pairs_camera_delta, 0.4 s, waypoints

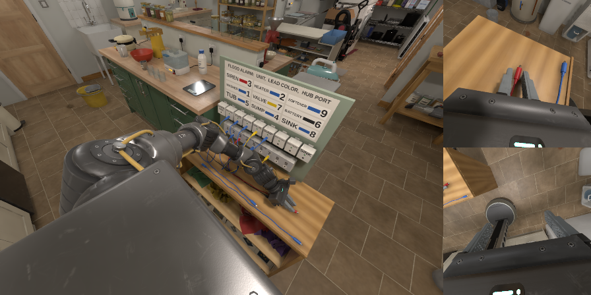R 509 306 129, 0 68 73, 67 54 -51, 110. L 312 262 740, 67 72 21, -50 63 -59, 20. Base. Head 48 47. Camera 745, 0 -68 -73

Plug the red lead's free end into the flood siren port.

R: position x=+0 y=+0 z=+0 | L: position x=+5 y=+11 z=+5 rotation rx=+0.1 ry=-0.1 rz=+0.0 | base forward=+0 left=+0 turn_left=+0.0 | head pan=-0.2 tilt=+0.0
